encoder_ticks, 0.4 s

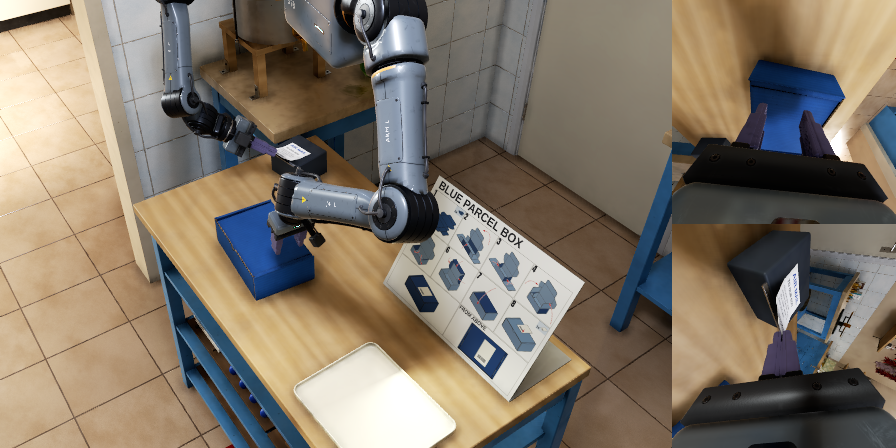R joints 52 45 -124 87 -56 25 33, 81 -279 119, -78 28 -56, -62 -19 76, 0. L joints 20 47 -79 115 -41 -44 34, 197 98 134, 1 -31 -95, 100 4 0, 47. Torso joints 672. Base. Camera 659 1280 1282, -34 -68 -65, -89 45 0
2643,2564,635,3043,1406,2328,2429,0,2270,2579,1152,3358,1584,1551,2437,47,672,0,0,2048

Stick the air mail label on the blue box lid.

2745,2606,675,3193,1337,2326,2524,0,2270,2581,1152,3358,1584,1552,2436,47,672,0,0,2048
